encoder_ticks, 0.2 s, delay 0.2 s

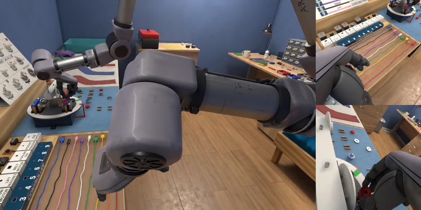R joints 1 18 76 -5 -104 145, 305 -499 142, 7 -5 -100, -85 -53 -4, 16, tips 13 29 124, 22 61 125, 5 59 124, -11 40 59, -27 38 54. L joints -35 26 138 51 -86 0, 180 211 268, -53 -26 -81, -77 55 32, 96, tips 15 12 123, 26 -105 124, 5 -106 125, -16 -106 122, -40 -102 103. Torso joints 772. Base. Camera 269 486 568, -38 -80 -46, -91 40 5
2058,2257,2917,1990,864,3694,16,13,29,124,22,61,125,5,59,124,-11,40,59,-27,38,54,1655,2340,3615,2631,1071,2048,96,15,12,123,26,-105,124,5,-106,125,-16,-106,122,-40,-102,103,772,0,0,2048

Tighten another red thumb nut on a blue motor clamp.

2109,2282,2863,2104,806,3834,19,13,28,124,22,62,125,5,61,124,-11,40,61,-27,38,55,1655,2339,3615,2631,1070,2048,96,15,12,123,26,-105,124,5,-106,125,-16,-106,122,-40,-102,103,772,0,0,2048
